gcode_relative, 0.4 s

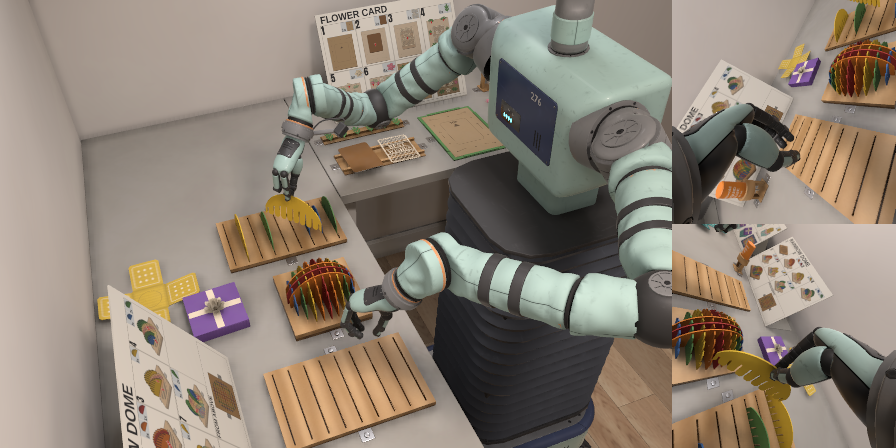R 515 -142 185, 8 7 -99, 78 62 10, 0, tips 13 34 105, 14 44 106, 6 37 55. L 486 227 170, 0 0 -100, -88 47 0, 13, tips 13 -26 104, 18 -52 105, 3 -52 105. Base. Camera 721 828 972, -22 -72 -66, -94 33 -4

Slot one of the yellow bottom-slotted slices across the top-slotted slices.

T1 G91 G1 X-5.1 Y50.4 Z0.0 A0.1 B-0.2 C23.0 S0.0
T2 G91 G1 X0.0 Y0.0 Z0.0 A0.0 B0.0 C0.0 S13.5
